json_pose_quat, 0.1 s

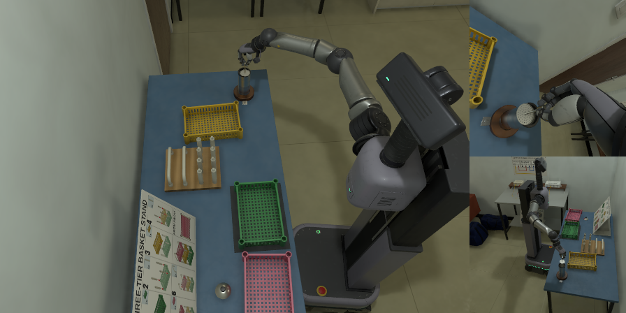R 485 -622 220, 0 -2 -100, 87 -50 1, 3, tips 13 31 104, 20 46 105, 4 47 105, -8 37 47. Base. Camera 444 561 1336, 4 -53 -84, -100 -7 -1
{"arm": {"position": [0.485, -0.622, 0.220], "rotation": [0.008, 0.865, 0.502, -0.003], "gripper": 0.003, "thumb": [0.013, 0.031, 0.104], "index": [0.020, 0.046, 0.105], "middle": [0.004, 0.047, 0.105], "ring": [-0.008, 0.037, 0.047]}, "base": [0.000, 0.000, 0.000]}

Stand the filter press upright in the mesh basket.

{"arm": {"position": [0.488, -0.633, 0.220], "rotation": [0.015, 0.871, 0.490, -0.006], "gripper": 0.000, "thumb": [0.014, 0.042, 0.100], "index": [0.019, 0.041, 0.103], "middle": [0.004, 0.040, 0.102]}}
